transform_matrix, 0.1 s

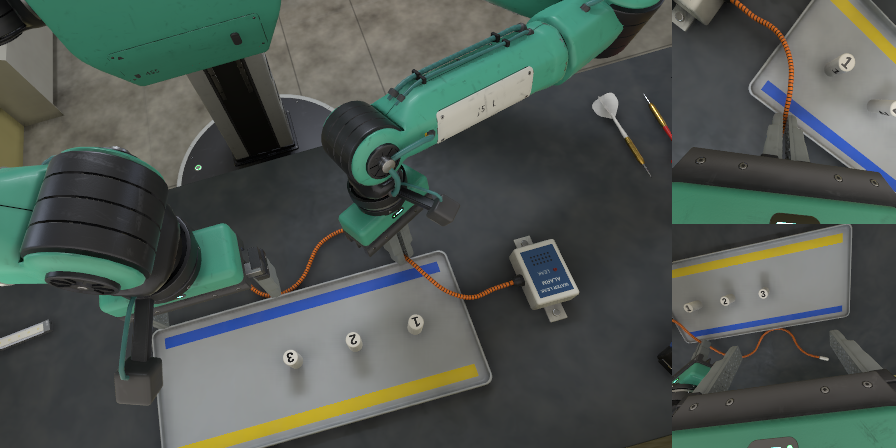R 578 4 204, 0 0 -100, 0 -100 0, 110. L 526 221 40, 30 12 -95, 47 -88 3, 5. Camera 734 146 661, -41 0 -91, 25 96 -11
right matrix: 1.000 0.000 -0.002 0.578 0.000 -1.000 -0.002 0.004 -0.002 0.002 -1.000 0.204; gripper: 0.110
left matrix: 0.832 0.467 0.299 0.526 0.453 -0.883 0.122 0.221 0.321 0.034 -0.946 0.040; gripper: 0.005

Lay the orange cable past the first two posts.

right matrix: 1.000 0.000 -0.003 0.578 0.000 -1.000 -0.002 0.004 -0.003 0.002 -1.000 0.204
left matrix: 0.768 0.593 0.241 0.544 0.564 -0.805 0.184 0.213 0.303 -0.005 -0.953 0.046; gripper: 0.000
